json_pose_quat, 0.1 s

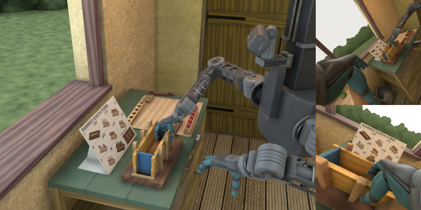R 461 -357 145, 11 15 -98, 84 -54 1, 60, tips 15 9 124, 24 84 126, 6 84 125, -10 40 65. L 470 328 433, 13 -23 -96, -48 84 -26, 96, tips 15 12 123, 21 -106 124, 4 -106 125, -13 -107 122. Base. Camera 848 1048 1104, -22 -86 -46, -97 24 0
{"right": {"position": [0.461, -0.357, 0.145], "rotation": [0.041, -0.873, -0.478, -0.083], "gripper": 0.060, "thumb": [0.015, 0.009, 0.124], "index": [0.024, 0.084, 0.126], "middle": [0.006, 0.084, 0.125], "ring": [-0.010, 0.040, 0.065]}, "left": {"position": [0.470, 0.328, 0.433], "rotation": [0.035, -0.255, 0.958, -0.128], "gripper": 0.096, "thumb": [0.015, 0.012, 0.123], "index": [0.021, -0.106, 0.124], "middle": [0.004, -0.106, 0.125], "ring": [-0.013, -0.107, 0.122]}, "base": [0.000, 0.000, 0.000]}

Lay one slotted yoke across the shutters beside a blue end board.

{"right": {"position": [0.461, -0.357, 0.148], "index": [0.024, 0.084, 0.125], "ring": [-0.010, 0.040, 0.066]}}
